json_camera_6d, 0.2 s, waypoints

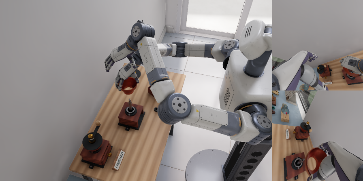R -44 -29 1401, 5 65 76, -91 35 -24, 96, tips 15 -11 123, 21 101 125, 4 101 126, -13 99 122, -28 97 106. L -65 -111 1141, 6 65 76, 100 1 -9, 96, tips 15 12 123, 21 -106 124, 4 -106 125, -13 -107 122, -28 -104 102. Base. Camera 1333, -6 -65 -76
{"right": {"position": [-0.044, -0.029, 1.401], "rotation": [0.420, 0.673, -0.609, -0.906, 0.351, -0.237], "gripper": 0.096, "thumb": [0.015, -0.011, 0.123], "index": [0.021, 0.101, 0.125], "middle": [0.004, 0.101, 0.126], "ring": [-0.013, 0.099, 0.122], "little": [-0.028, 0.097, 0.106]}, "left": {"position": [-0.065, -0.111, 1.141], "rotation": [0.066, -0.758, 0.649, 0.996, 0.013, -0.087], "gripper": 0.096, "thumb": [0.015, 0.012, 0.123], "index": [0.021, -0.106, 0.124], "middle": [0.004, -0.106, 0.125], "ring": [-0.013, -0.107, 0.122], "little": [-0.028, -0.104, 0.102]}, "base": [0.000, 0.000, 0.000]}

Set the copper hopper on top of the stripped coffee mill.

{"right": {"position": [-0.042, -0.013, 1.384], "rotation": [0.436, 0.667, -0.605, -0.899, 0.363, -0.247], "gripper": 0.081, "thumb": [0.013, 0.007, 0.126], "index": [0.020, 0.091, 0.127], "middle": [0.004, 0.095, 0.126], "ring": [-0.012, 0.096, 0.122], "little": [-0.028, 0.097, 0.106]}, "left": {"position": [-0.065, -0.111, 1.141], "rotation": [0.066, -0.759, 0.648, 0.996, 0.013, -0.086], "gripper": 0.096, "thumb": [0.015, 0.012, 0.123], "index": [0.021, -0.106, 0.124], "middle": [0.004, -0.106, 0.125], "ring": [-0.013, -0.107, 0.122], "little": [-0.028, -0.104, 0.102]}, "base": [0.000, 0.000, 0.000]}
